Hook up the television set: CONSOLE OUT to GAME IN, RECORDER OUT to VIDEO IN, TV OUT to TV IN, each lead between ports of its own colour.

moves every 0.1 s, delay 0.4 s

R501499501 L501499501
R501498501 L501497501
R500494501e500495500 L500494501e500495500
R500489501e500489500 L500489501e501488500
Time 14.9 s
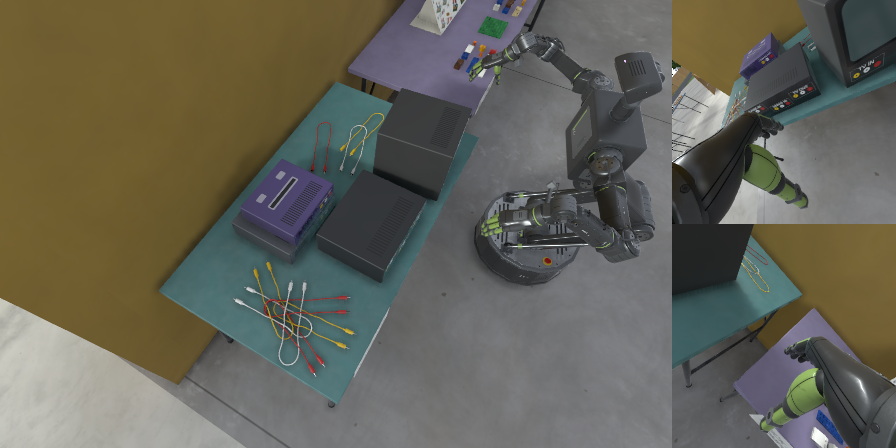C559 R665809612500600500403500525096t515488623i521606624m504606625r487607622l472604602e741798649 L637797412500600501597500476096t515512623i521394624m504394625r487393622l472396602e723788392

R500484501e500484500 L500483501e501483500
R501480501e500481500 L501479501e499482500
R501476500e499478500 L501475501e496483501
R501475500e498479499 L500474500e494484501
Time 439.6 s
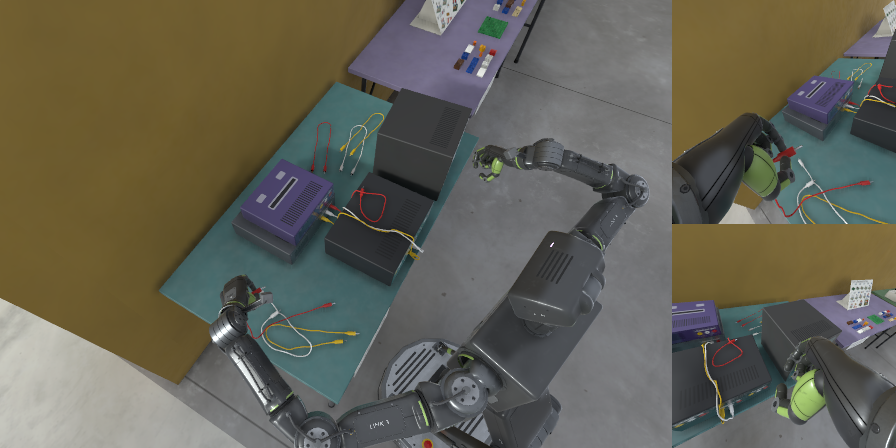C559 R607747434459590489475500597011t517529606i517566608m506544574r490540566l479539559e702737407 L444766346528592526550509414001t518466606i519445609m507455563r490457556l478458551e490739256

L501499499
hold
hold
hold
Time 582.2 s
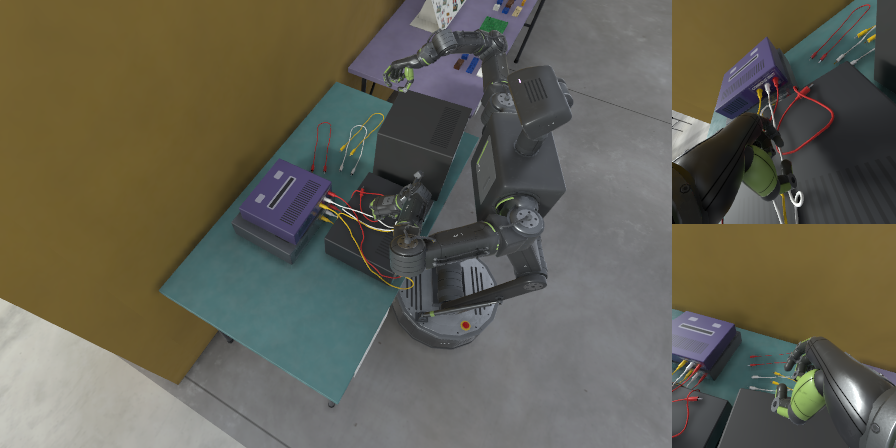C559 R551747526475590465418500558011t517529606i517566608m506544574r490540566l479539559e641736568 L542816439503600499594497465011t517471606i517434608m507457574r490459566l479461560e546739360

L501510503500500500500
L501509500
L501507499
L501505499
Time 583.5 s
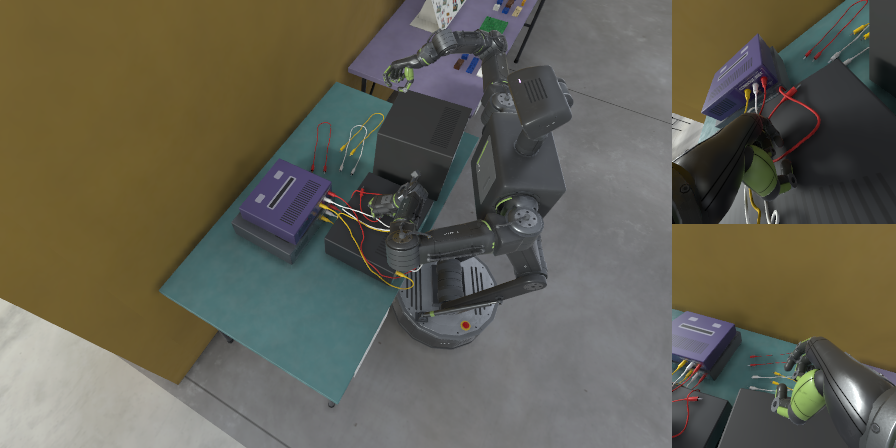C559 R551747526475590465418500558011t517529606i517566608m506544574r490540566l479539559e641736568 L541823445503600499594497466008t517469607i518436608m507457574r490459566l479461560e545745367

Lt500498500i500505500
Lt500497500i500505500
Lt500497500i500505500
Lt500497500i500505500
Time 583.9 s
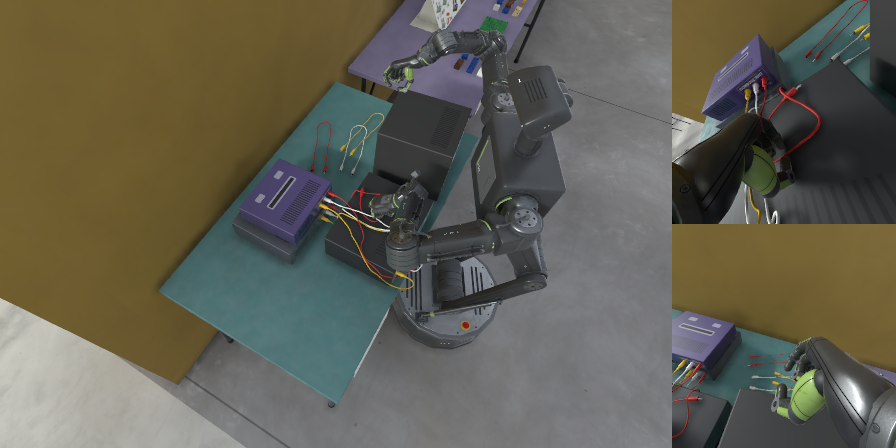C559 R551747526475590465418500558011t517529606i517566608m506544574r490540566l479539559e641736568 L541823445503600499594497466002t517466606i518441608m507457574r490459566l479461560e545745367

Lt500497500
Lt500496500i500503500
Lt500496500i501505499
Lt500495500
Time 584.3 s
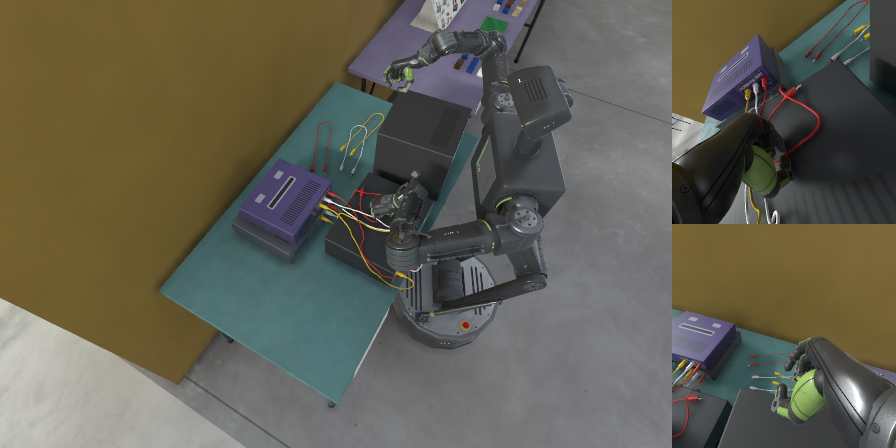C559 R551747526475590465418500558011t517529606i517566608m506544574r490540566l479539559e641736568 L541823445503600499594497466000t517463607i519445608m507457574r490459566l479461560e545745367

Lt500499499i500501499
L502502499t501492495i501508495m500500499r500500499l500499499
Lt502485490i503514490m500500497r500500497l500500497
Lt503480486i504519486
Lm500500497r500500497l501500497
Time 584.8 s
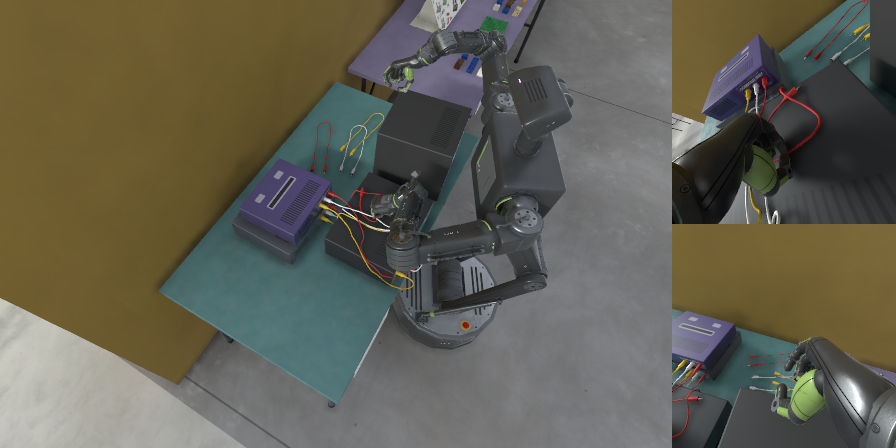C559 R551747526475590465418500558011t517529606i517566608m506544574r490540566l479539559e641736568 L541823445503600499594497466000t517460608i519447609m507457574r490459566l479461560e545745367

Lm500500497r500500497
L502501499m500500497l501499498
L504495499500499499500m500500497r500500497l500500498e499494502
L508489500501498499500m500500497l500500498
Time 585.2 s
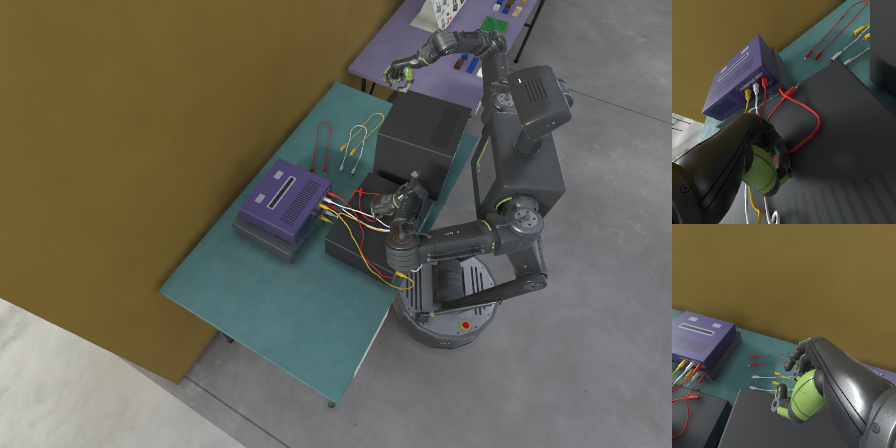C559 R551747526475590465418500558011t517529606i517566608m506544574r490540566l479539559e641736568 L541823445503600499594497466000t517460607i519447608m507457571r490460563l479461557e545745367

L513486501502495498500m500500497r500499497l500500498
L517485502502492496500m500500497l500499498
L516480503501489494500m500499498r500499498
L512473504501486493500m500499498r500499498l500499499
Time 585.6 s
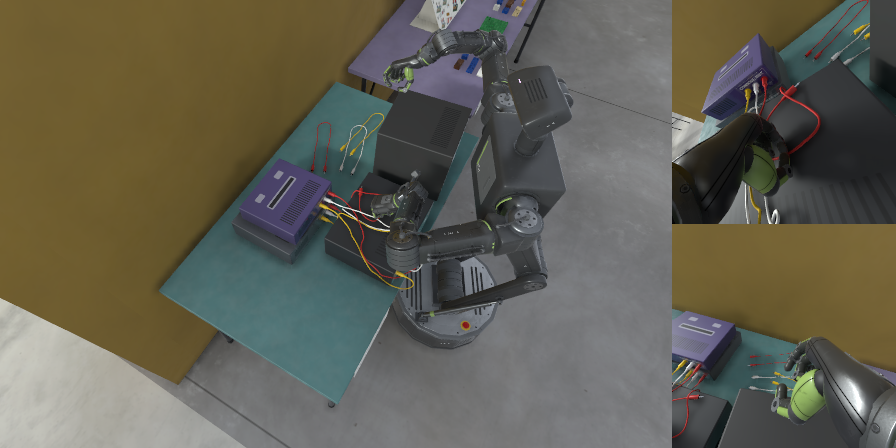C559 R551748526475590465418500558011t517529606i517566608m506544574r490540566l479539559e641736568 L542822445504600499594496467000t517460607i519448609m507457567r490460560l479460554e545744367

L508469505501485492500m500499499l500499499e498485510
L504468506500485491500r499499499
L500468507500485491500r499499499l500499499
L498468507501485492500
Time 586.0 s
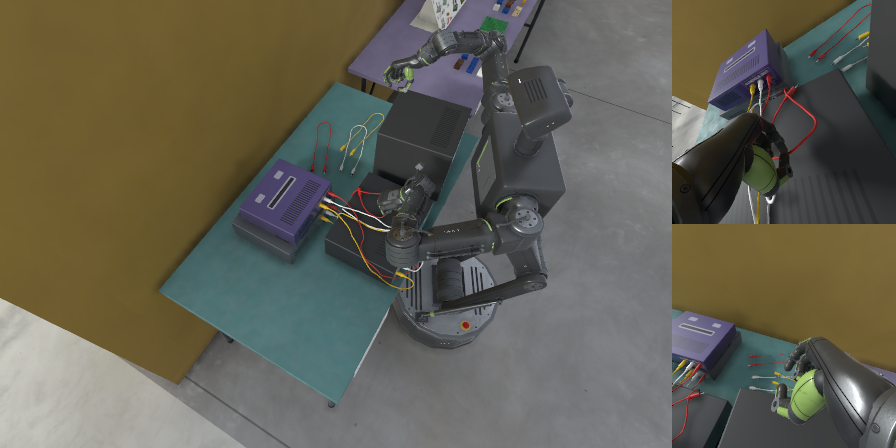C559 R551747526475590465418500558011t517529606i517566608m506544574r490540566l479539559e641736568 L549814446511599503598490480000t517460607i519448609m507456564r490459557l479460552e544742370

L496468508502485492500
L494469509503485492500r500499500
L492470511504485493500
L491471512504485493500
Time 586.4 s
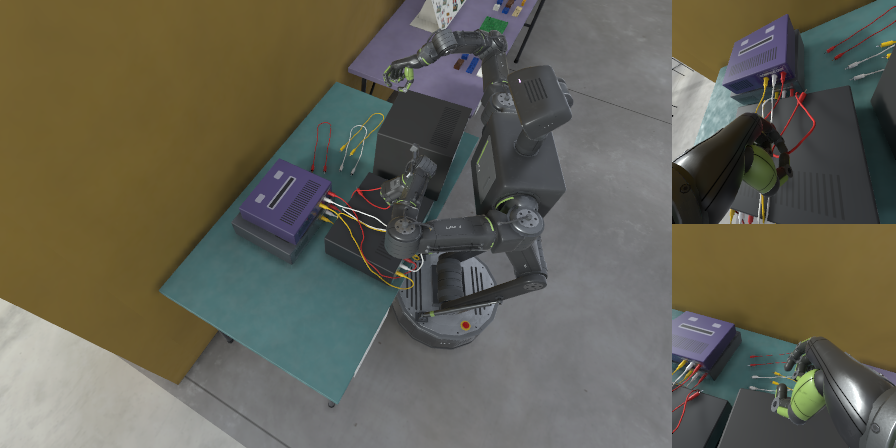C559 R551747526475590465418500558011t517529606i517566608m506544574r490540566l479539559e641736568 L551802449521597507598479501000t517460607i519448609m507455563r490458556l478458551e544737373

L491472512504485493500
L490472512505484494500e501488510
L490472512505484495500
L491474512505484496500
